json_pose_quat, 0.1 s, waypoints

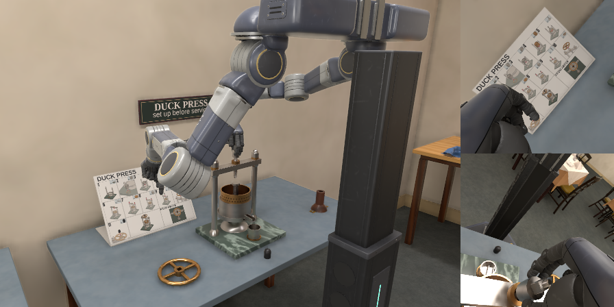R 509 -81 360, 0 0 -100, -94 33 0, 25, tips 15 25 125, 24 65 126, 7 65 126, -10 40 66, -22 39 60. L 500 263 288, 0 0 -100, -95 30 0, 31, tips 15 -15 124, 15 -78 125, 7 -44 74, -10 -40 66, -21 -40 59. Base. Camera -518 770 740, 75 -60 -28, -62 -78 2
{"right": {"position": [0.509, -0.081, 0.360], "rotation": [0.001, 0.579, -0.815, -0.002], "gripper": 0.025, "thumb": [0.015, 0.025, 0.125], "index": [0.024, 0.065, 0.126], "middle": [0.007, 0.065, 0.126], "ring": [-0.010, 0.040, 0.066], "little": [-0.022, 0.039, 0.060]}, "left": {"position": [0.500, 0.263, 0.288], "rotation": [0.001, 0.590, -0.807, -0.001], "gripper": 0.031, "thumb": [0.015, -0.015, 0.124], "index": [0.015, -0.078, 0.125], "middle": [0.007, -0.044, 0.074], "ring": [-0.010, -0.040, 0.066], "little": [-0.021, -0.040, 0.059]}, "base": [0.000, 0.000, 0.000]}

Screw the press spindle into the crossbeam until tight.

{"right": {"position": [0.510, -0.082, 0.361], "rotation": [-0.003, 0.253, -0.967, 0.000], "gripper": 0.008, "thumb": [0.017, 0.046, 0.119], "index": [0.023, 0.058, 0.123], "middle": [0.006, 0.056, 0.122], "ring": [-0.010, 0.040, 0.061], "little": [-0.020, 0.039, 0.056]}, "left": {"rotation": [0.000, 0.586, -0.810, -0.001], "thumb": [0.015, -0.015, 0.125], "middle": [0.007, -0.043, 0.073], "ring": [-0.010, -0.040, 0.065]}, "base": [0.000, 0.000, 0.001]}
